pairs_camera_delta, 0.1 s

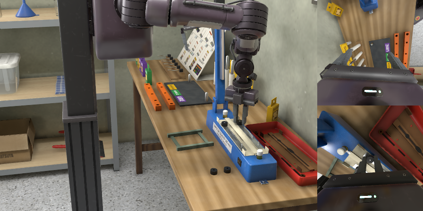R 298 53 1546, 1 92 39, 86 19 -48, 21. L 177 -259 1782, 22 93 31, -97 18 15, 110. Base. Camera 726, -1 -92 -38

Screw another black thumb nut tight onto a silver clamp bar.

R: position x=-1 y=+0 z=-1 rotation rx=+0.2 ry=+25.6 rz=+10.7 grip=-21 | L: position x=+0 y=+0 z=+0 | base forward=+0 left=+0 turn_left=+0.0
